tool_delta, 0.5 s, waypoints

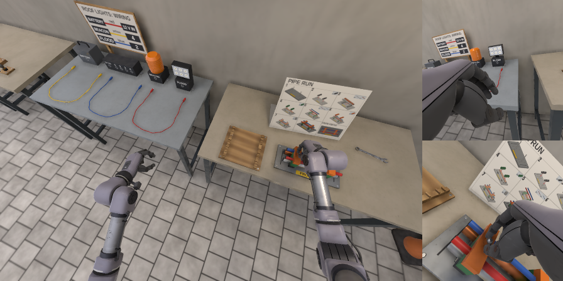R 457 755 309, 0 100 0, 19 0 98, 2, tips 15 34 125, 21 59 126, 5 44 74, -11 40 66, -27 37 59. L -273 700 252, 41 84 34, 15 31 -94, 26, tips 15 -26 124, 22 -67 125, 5 -68 125, -11 -40 66, -27 -37 60. Base. Head 0 63. Camera 853, 0 89 45, 100 0 0

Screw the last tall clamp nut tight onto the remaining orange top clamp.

R500500500500500500498t505536482i497465479m500500494r500500495l500500496 L500500500t500500500i500500500r500500499l500500500 B500500500
